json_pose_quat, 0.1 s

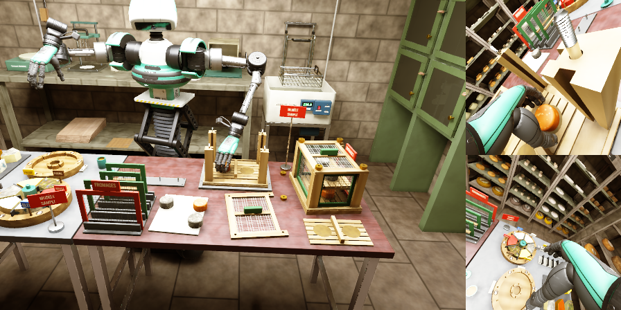R 520 -204 411, 0 0 -100, 100 -1 0, 96, tips 15 -12 123, 21 106 124, 4 106 125, -13 107 122, -28 104 102. L 322 463 52, 0 0 -100, -97 25 0, 72, tips 15 -3 125, 22 -90 126, 3 -90 126, -13 -90 122, -28 -98 106. Base. Camera 1508 832 766, -85 -24 -47, -28 96 3
{"right": {"position": [0.520, -0.204, 0.411], "rotation": [0.001, -0.710, -0.704, 0.000], "gripper": 0.096, "thumb": [0.015, -0.012, 0.123], "index": [0.021, 0.106, 0.124], "middle": [0.004, 0.106, 0.125], "ring": [-0.013, 0.107, 0.122], "little": [-0.028, 0.104, 0.102]}, "left": {"position": [0.322, 0.463, 0.052], "rotation": [0.001, 0.611, -0.791, -0.002], "gripper": 0.072, "thumb": [0.015, -0.003, 0.125], "index": [0.022, -0.090, 0.126], "middle": [0.003, -0.090, 0.126], "ring": [-0.013, -0.090, 0.122], "little": [-0.028, -0.098, 0.106]}, "base": [0.000, 0.000, 0.000]}

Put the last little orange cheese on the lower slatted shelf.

{"left": {"position": [0.323, 0.463, 0.052], "index": [0.021, -0.090, 0.125], "little": [-0.028, -0.096, 0.107]}}
